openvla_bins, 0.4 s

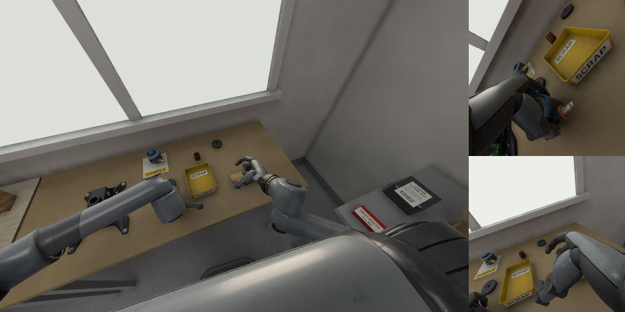R 9 65 577, -76 26 59, 21 -76 61, 38, tips 17 9 115, 27 84 117, 6 44 75, -13 40 67. L -244 200 642, -22 69 69, 33 72 -61, 51, tips 17 -10 123, 27 -87 125, 6 -68 125, -15 -71 121. Base. Camera 664, 0 -62 -78

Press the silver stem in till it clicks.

128 128 128 128 128 128 101 128 128 128 128 128 128 128 128 128 128 128 128 128 132 133 128 128 128 95 128 128 128 128 128 128 128 128 128 128 128 128 128 128 128
